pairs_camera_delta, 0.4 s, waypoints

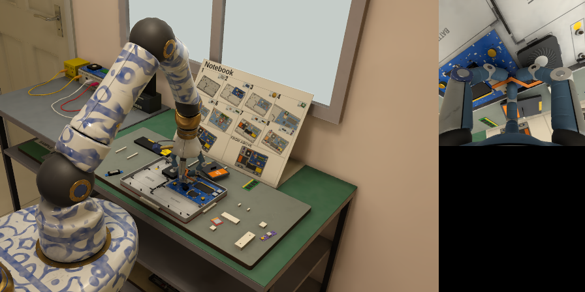R -106 96 1373, -8 86 50, 16 -49 86, 17, tips 0 -16 133, 14 8 133, -15 9 132. Base. Camera 812, 7 -86 -50

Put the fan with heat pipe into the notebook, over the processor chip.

position x=+0 y=-2 z=-1 grip=+4 thumb thumb_x=+0 thumb_y=-2 thumb_z=+0 index index_x=+1 index_y=+1 index_z=+0 middle middle_x=-1 middle_y=+1 middle_z=+0 | base forward=+0 left=+0 turn_left=+0.0
